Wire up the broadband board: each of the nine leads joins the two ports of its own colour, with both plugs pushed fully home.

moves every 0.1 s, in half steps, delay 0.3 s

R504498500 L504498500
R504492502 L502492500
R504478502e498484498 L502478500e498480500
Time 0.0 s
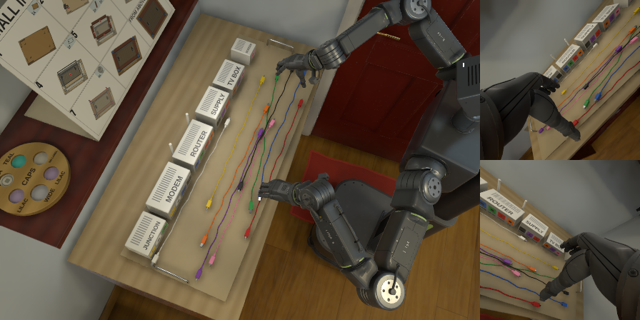C565 R547768451500600500415500553080t513490603i518589604m503590605r489590602l476588586e632715478 L533780351500600500585500447081t513510603i518411604m503410605r489410602l476412586e592759279

R502462502e498468498 L502462502e498464502
R502452500e498454498 L504452502e498452500
R504454500e496452498 L504454502e500450500
R504466500e496466500 L504466500e500462500
Re498482500
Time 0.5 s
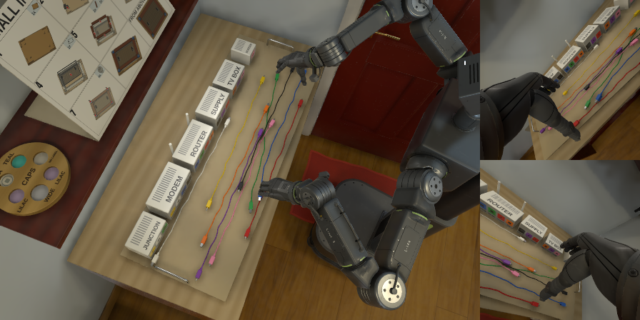C565 R547763451500600500415500553080t513490603i518589604m503590605r489590602l476588586e633711478 L533776352500600500585500447081t513510603i518411604m503410605r489410602l476412586e592754279

hold
hold
hold
Lm500501500
Li498500500m500516499r500509501l500502501
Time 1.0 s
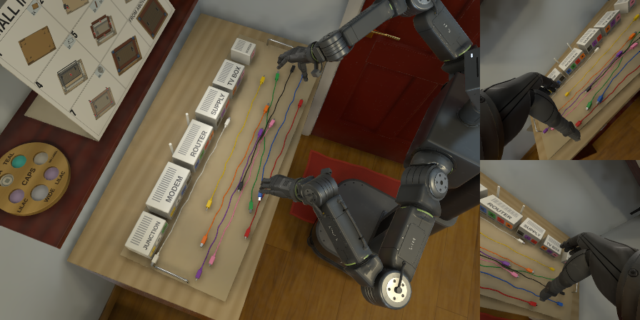C565 R547759451500600500415500553080t513490603i518589604m503590605r489590602l476588586e632706478 L533772351501600500585499447081t513510603i518411604m503410605r489410602l476412586e592750279

Li497500500m500537488r500536496l502520506
Li496500500m501547468r502554473l505545497
Li497500500m502535463r502544457l506551473
Lr502520462l504533460
Li499500500
Lm500501494l500500488
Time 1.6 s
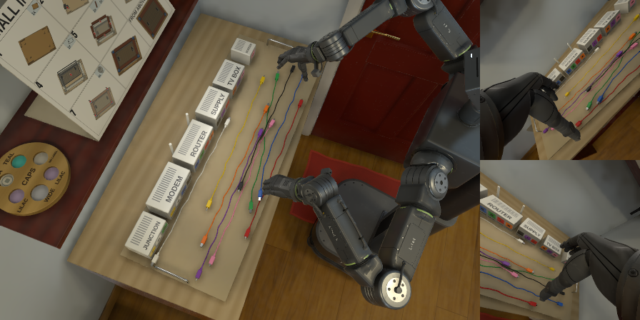C565 R547759451500600500415500553080t513490603i518589604m503590605r489590602l476588586e632706478 L533772351500600500585500447065t513510603i514411604m504455584r490457588l479446589e592750279

Lr500500498l500499496
Rm500499500 Lm500500497r500500498l500500498
Ri498500500m500484499r500491501l500498501
Ri496500500m500463488r500464495l502480506 Lr500500498
Ri496500500m501453468r502446473l505455497
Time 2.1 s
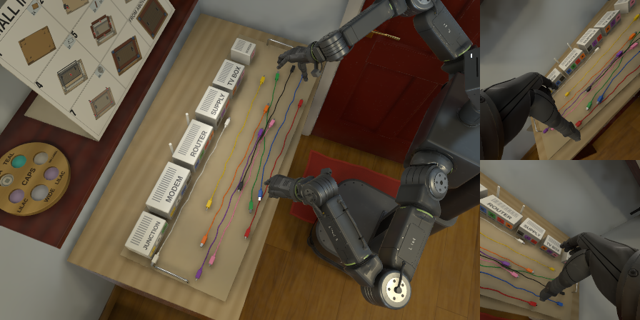C565 R547759451500600500415500553080t513490603i518589604m503590605r489590602l476588586e632706478 L533772351500600500585500447061t513511603i513411604m505463563r491467558l482467551e592750279

Ri497500500m502465463r502457456l506449473
Rl503468461
Rl502489471
Rm500499494l501499488
Rr500500496l501500495 Li500501500
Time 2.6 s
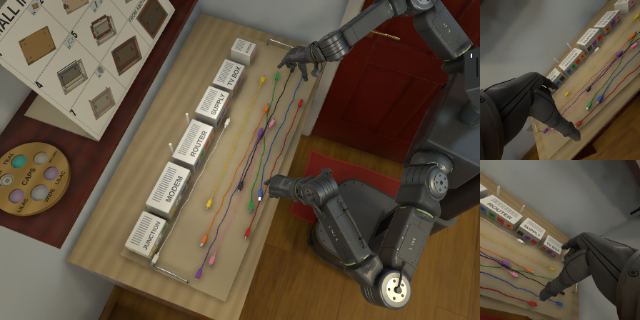C565 R547759451500600500415500553061t513490603i513589604m505538572r491534569l482535573e632706478 L533772351501600500585500447061t513511603i513411604m505463563r491467556l482468550e592750279

R504500502494496502500t500506501i500495501m500500497l500501496 L508498498t500494501i500506501
R504500504484488505500t500511501i500489501 L516498493t500489501i500511501
R504502504472482508500t500512501i500487501 L523498489t500488501i500514501
R504504502465476510500t500513500i500487500 L527498488t500487500i500514500e518522493
R504516496461474512500t500512500i500487500 L525498490t500488500i500513500
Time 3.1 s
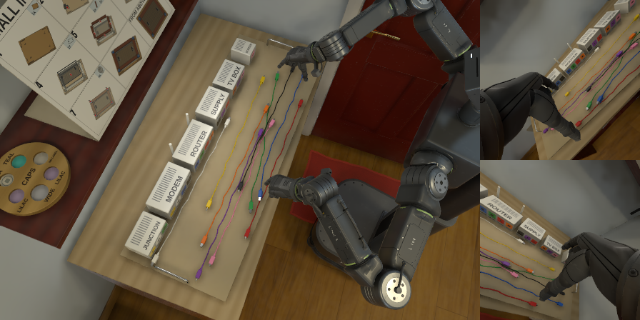C565 R547759451500600499414500552055t513493604i513585605m505537563r491533556l482533551e633707480 L533772351501600500585500447055t513507604i513415605m505463563r491467556l482468550e593750279

R503532484461474512500t500513500i500488500 L516498493t500487500i500512500
R500554468461472512500t500512500i500488500 Lt500488500i500512500
R497576454459472512500t500510500i500495500 Lt500490500i500512500
R496594440461474512500t500507500i500495500 Lt500492500i500511500
R496606432463476512500t500502500i500496500 Lt500490500i500505500
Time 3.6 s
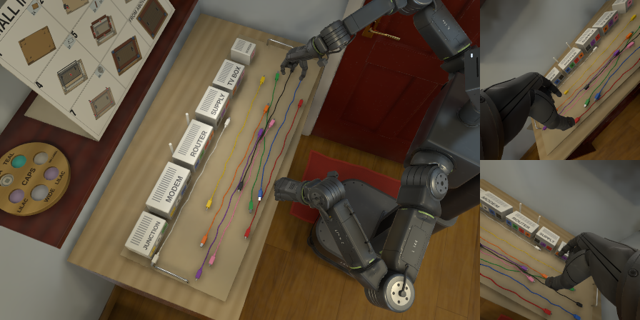C565 R547763449495596474407505536025t513512605i513565605m505537563r491533556l482533550e638717491 L537771349500600500585500447025t513488605i513436605m505463563r491467556l482468550e596754278

R498614426467478510500i500499500 Lt500495500
R497618422468480508500t501514496i502486496m500500498r500501498l500500499e469594490 Lt501487496i502514495m500500499r500499498l500499499
R497620422472482508500t500502500i500499500m500500499r500500499l501500500 Lt500498500i500502500m500500499r500499499
R497620420474484508500t501513497i501488497m500500499r500500499l500500499 Lt500492498i501506498
R497620420476484507500t499495502i498506502m500500501r500500501l500500501 Lt502478490i504519490m500500498r500500498l501500499
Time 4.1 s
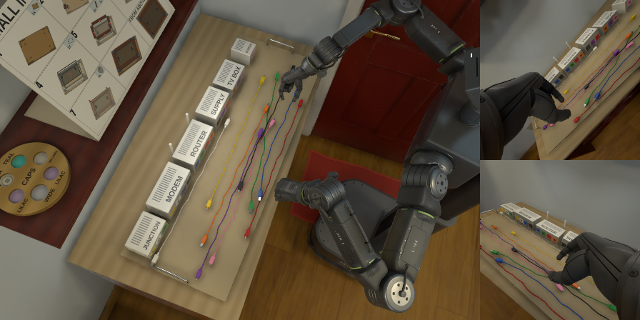C565 R545783435495586448402505517015t513520605i513558605m505536563r491533556l482533550e634736493 L537771349500600500585500447007t513475605i513448605m505464563r491467556l482468550e596754278

R495618420478486507500 Lt499500500i500499500m500500501r500500501l501501501
R496612424480488507500 Lt501488495i502511495m500500499r500500499l500500499
R496604428484490505500t500496500 Lt500506503i499492503m500500501r500500501l500500501
R498588440488492505500i500501500 Lt500507502i499492503m500500501
R499570452
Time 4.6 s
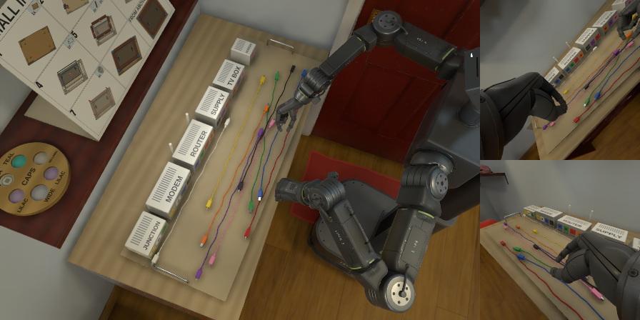C565 R544807418498575434400502504009t513524605i513556605m505537562r491534556l482533550e628757486 L537772349500600500585500447000t513466602i514456603m505464562r492466555l482467550e596753278

R500546468 Li499496501
Lt500501500
hold
hold
R504500500
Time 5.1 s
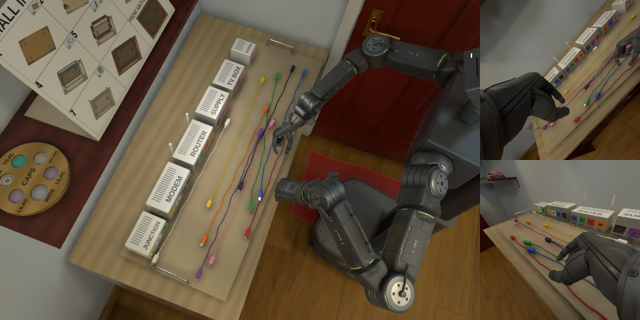C565 R543823407500570429400500500013t513521604i513557606m505537562r491534556l482533550e625769478 L537772349500600500585500447004t513473604i513449606m505463563r492466555l482467550e596753278

hold
hold
hold
R504496500 L506496502
R506496500
hold
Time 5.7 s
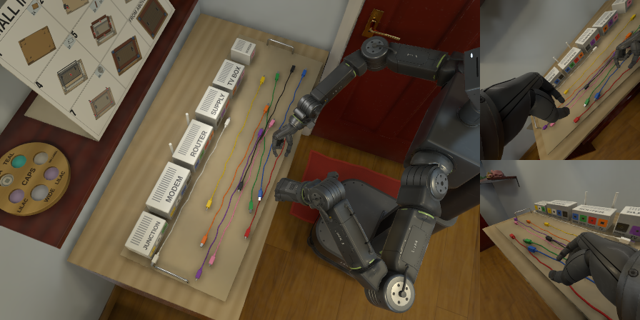C565 R543824407500570429400500500013t513521604i513557606m505537562r491534556l482533550e625769478 L537772349500600500585500447004t513473604i513449606m505463563r492466555l482467550e596753278

hold
L504498500
hold
hold
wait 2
L500502502502500500500
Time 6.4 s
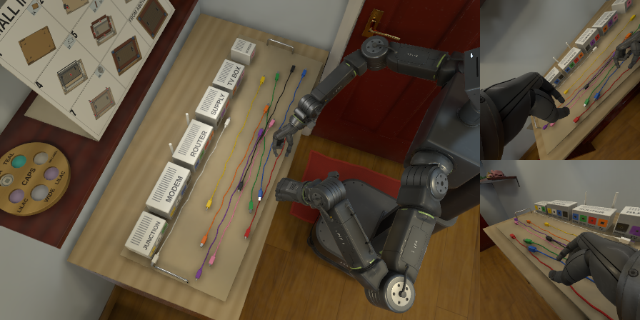C565 R543823407500570429400500500013t513521604i513557606m505537562r491534556l482533550e625768478 L537771349500600500585500447004t513473604i513449606m505463563r492466555l482467550e596753278

L496506502506498498500e498512502
L494512502510498495500e498520504
L490518505512496495500e498526504
L486524509516496493500e498530506
L483530513520496493500e497536510
L481534519521498491500e495542512
L480540529523500491500e491550517
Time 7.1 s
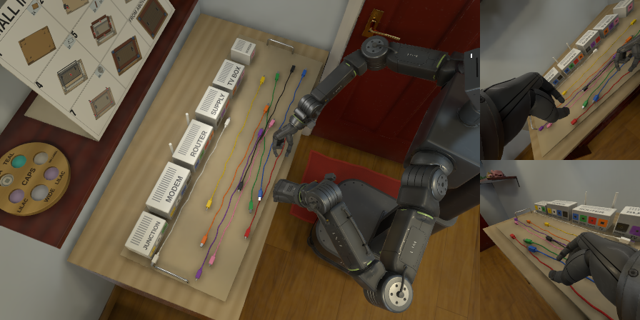C565 R543823407500570429400500500013t513521604i513557606m505537562r491534556l482533550e625768478 L535774350503600507586500448004t513473604i513449606m505463563r492466555l482467550e596757278

L478544539527500488500e485552523
L477548553529502488500e480556529
L476550568529504488500e472558538
L479550585529508490500e465558546
L482548603529510490500e457556555
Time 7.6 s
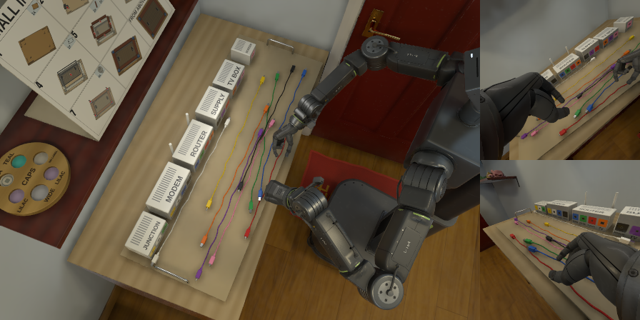C565 R543823407500571429400500500013t513521604i513557606m505537562r491534556l482533550e625768478 L531783357511596524586502449004t513473604i513449606m505463563r492466555l482467550e594767282

L485544619529514490500e448550565
L490540635526518492500e440542574
L497534646522522495500e435532580
L503526656518524499500e429520586
L509518660514526503500e427506590
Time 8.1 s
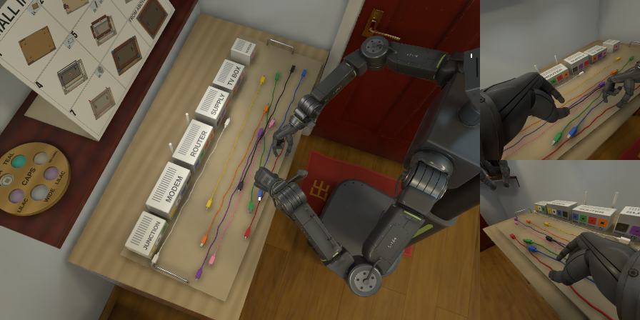C565 R543823407500571429400500500013t513521604i513557606m505537562r491534556l482533550e625768478 L526793378522588541582506443004t513473604i513449606m505463563r492466555l482467550e584778294

L515510657508528508500e425490593
L519506651505528512500e427474592
L518502639499528514500e429460590
L515500625495526518500e433446588
L510498610489524525500e439436584
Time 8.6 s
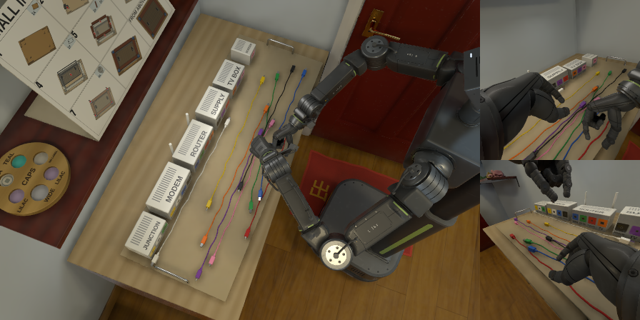C565 R543823407500570429400500500013t513521604i513557606m505537562r491534556l482533550e625768478 L528797411529585544570512429004t513473604i513449606m505463563r492466555l482467550e569778312

L503496592488520527500e448428573
L494496572486516531500e454422571
L485492555484514531500e463420560
L476490539484510531500e471422554
L469488526484508531500e479422543
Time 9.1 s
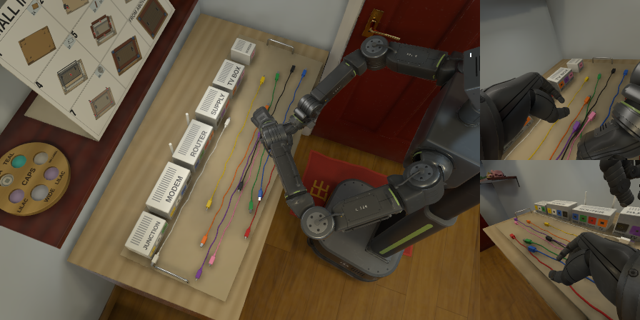C565 R543823407500570429400500500013t513521604i513557606m505537562r491534556l482533550e625768478 L529798433522592533554517418004t513473604i513449606m505463563r492466555l482467550e557766328

L465486516484506531500e484424537
L462482506486504529500e488436535
L464480502487502525500e492442529
L468482498489500521500e495454522
L476486497491500517500e499466516
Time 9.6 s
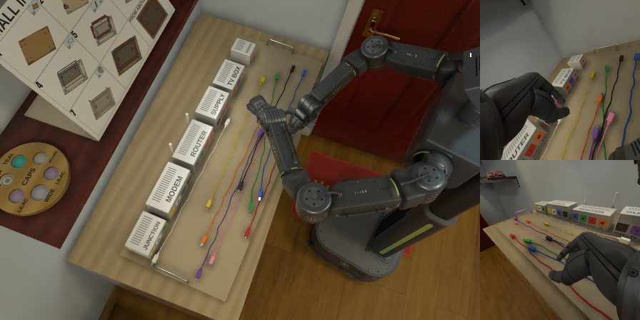C565 R543823407500570429400500500013t513521604i513557606m505537562r491534556l482533550e625768478 L522796438503598521545518413004t513473604i513449606m505463563r492466555l482467550e553750337

L484488497e499480512
Le500488506
L498496498498500502500
L502498500
hold
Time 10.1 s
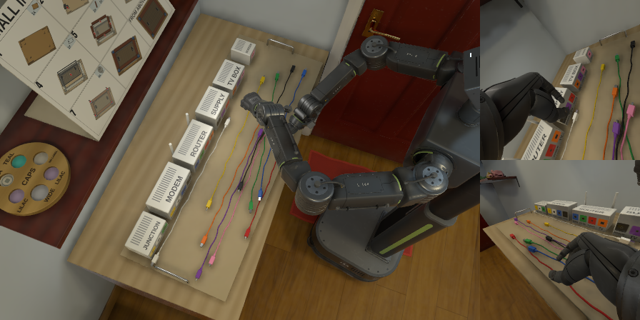C565 R543823407500570429400500500013t513521604i513557606m505537562r491534556l482533550e625768478 L516794437493598516543517411004t513473604i513449606m505463563r492466555l482467550e552743339

hold
B500501499
B499506496
B499515489
B498526482
B498535476
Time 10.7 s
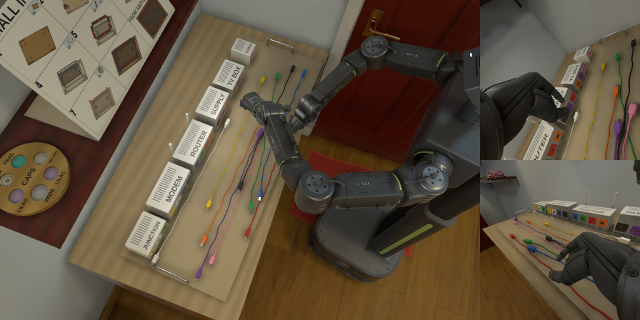C565 R543823407499570429400499500013t513521604i513557606m505537562r491534556l482533550e625768478 L515794438493599515543517411004t513473604i513449606m505463563r492466555l482467550e551742339

B498543471
B498549466
B497554462
B497558460
B497561458
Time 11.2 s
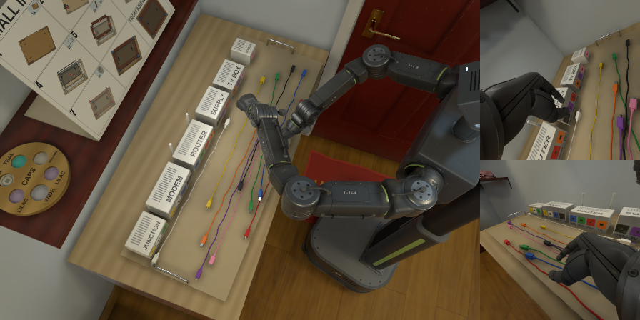C565 R536823402492570429401499510013t513521604i513557606m505537562r491534556l482533550e624768464 L511793435494599516534517407004t513473604i513449606m505463563r492466555l482467550e538742334

B497561458
B497560458
B498558460
B498554463
B497548467
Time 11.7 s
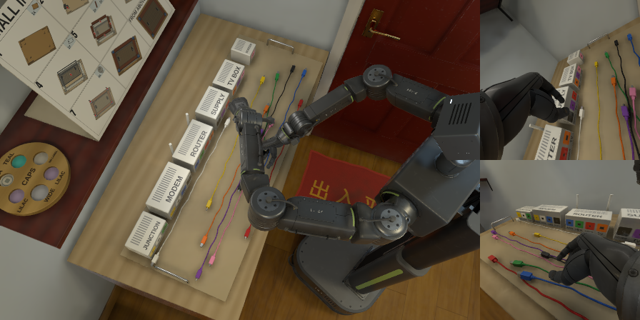C565 R523823394481571432403500526013t513521604i513557606m505537562r491534556l482533550e621768443 L504793431497599517519517403004t513473604i513449606m505463563r492466555l482467550e515742328

B497541471
B498533477
B499524483
B499514490
hold
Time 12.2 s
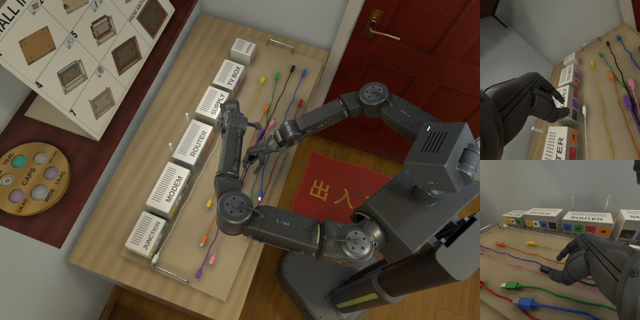C565 R513823391473571434407500537013t513521604i513557606m505537562r491534556l482533550e616768427 L499793429499599517507517402004t513473604i513449606m505463563r492466555l482467550e496742326

hold
hold
hold
hold
hold
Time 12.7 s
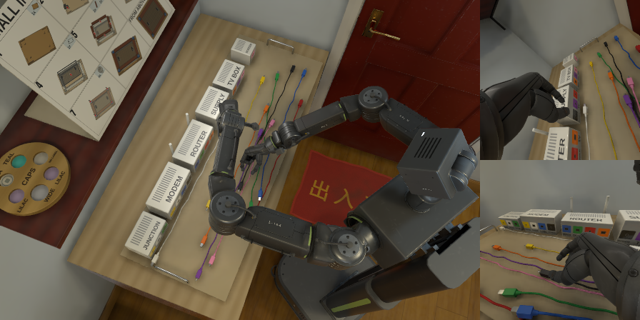C565 R512823391472570435408499539013t513521604i513557606m505537562r491534556l482533550e615768425 L499793430499599517505517402004t513473604i513449606m505463563r492466555l482467550e494742326

hold
hold
R504502496
R495522486500498500500
R486548475
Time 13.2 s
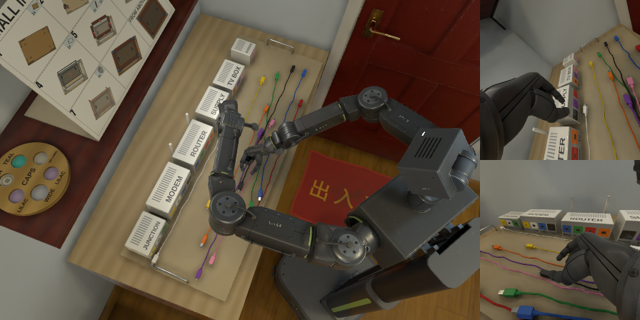C565 R512823391472570435408500539013t513521604i513557606m505537562r491534556l482533550e615768425 L498794430499599517505517402004t513473604i513449606m505463563r492466555l482467550e494742325

R482568465500496500500
R480576461
R484570465500498500500
R488554473
R495532484
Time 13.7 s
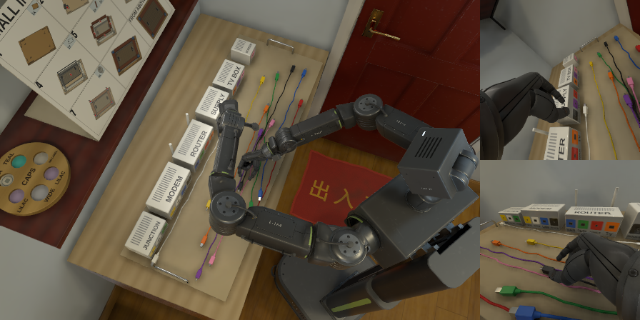C565 R509833386474571434407500537013t513521604i513557606m505537562r491534556l482533550e611777418 L498794430499599517505517402004t513473604i513449606m505463563r492466555l482467550e494742325

R500514492
hold
R504504496t499503500i500497500
Rt499505500i500495500
hold
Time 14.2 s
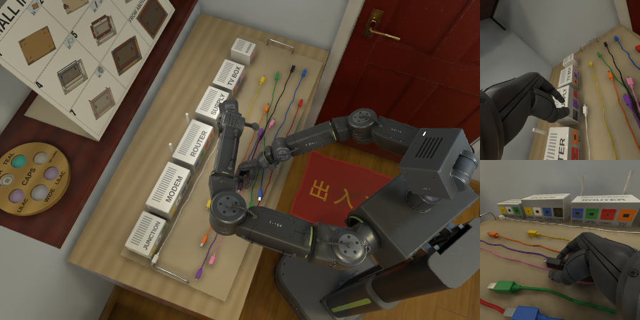C565 R507840383474571434407499537012t513521604i513557605m505537562r491534556l482533550e609782412 L498793430499599517505517402004t513473604i513449606m505463563r492466555l482467550e494742325

Rt499505500i500494500
Rt499504500i500493500
Rt499504500
Rt499502500i500495499
Rt500507498i501489497m500500499r500500499l500500499
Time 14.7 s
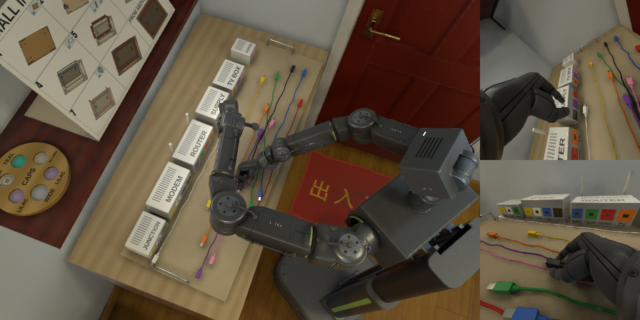C565 R506840383473571434407499537006t514526605i513554607m505537562r491534556l482533550e609782412 L498794430499599517505517402004t513473604i513449606m505463563r492466555l482467550e494742325

Rt500511497i502484495m500500497r500500497l500500498
Rt500513496i502483494
Rt500513496m500500497l501500498
Rm500500497r500500498l501501498
R506502496r500500498
